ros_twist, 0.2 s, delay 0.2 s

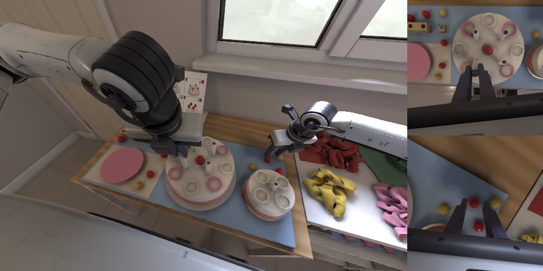R 531 -176 72, 20 7 -98, 33 -94 0, 36. L 337 138 240, 28 5 -96, 17 -99 -1, 15. Base. Camera 145 20 553, 64 17 -75, 26 -97 0

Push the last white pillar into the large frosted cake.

right_twist: {linear: {x: 0.000, y: 0.000, z: 0.000}, angular: {x: 0.00, y: 0.00, z: 0.00}}
right_gripper: {position: 0.036}
left_twist: {linear: {x: 0.023, y: 0.002, z: -0.006}, angular: {x: -0.05, y: 0.15, z: 0.00}}
left_gripper: {position: 0.000}
cmd_vel: {linear: {x: 0.000, y: 0.000}, angular: {z: 0.00}}
